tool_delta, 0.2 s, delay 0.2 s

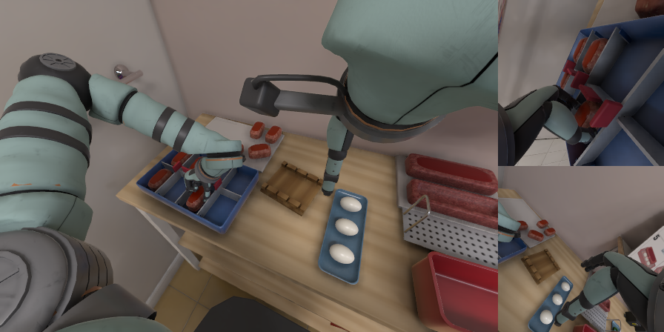R 103 189 178, 0 100 0, 43 0 90, 81, tips 13 -10 103, 18 89 104, 3 90 105. L -173 458 308, -13 96 -25, 88 0 -48, 21, tips 13 -15 104, 12 -61 105, 5 -37 55. Base. Head 26 41. Camera 491, -4 74 67, 100 6 0

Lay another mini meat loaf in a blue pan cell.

R500500500 L500500502500500500497t500499500i500501500m500500500 B500500500
